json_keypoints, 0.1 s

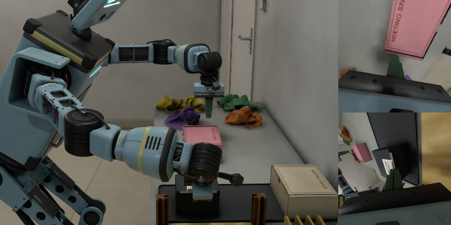R 547 -452 95, -6 72 -69, 6 -69 -72, 0. L 576 140 117, 0 0 -100, -100 -6 0, 0. Base. Camera 553 -1576 662, -7 95 -30, 100 7 0
{"right": {"points": [554.5, -538.1, 178.2, 546.2, -444.8, 102.6, 547.5, -458.7, 88.0]}, "left": {"points": [575.3, 140.1, 236.9, 565.8, 139.5, 116.8, 585.7, 140.7, 116.9]}, "base": [0.0, 0.0, 0.000]}

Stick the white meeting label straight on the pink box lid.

{"right": {"points": [555.3, -537.7, 205.6, 546.6, -445.4, 128.7, 548.0, -459.6, 114.2]}, "left": {"points": [576.1, 139.6, 237.1, 566.4, 139.0, 117.0, 586.7, 140.3, 117.1]}}
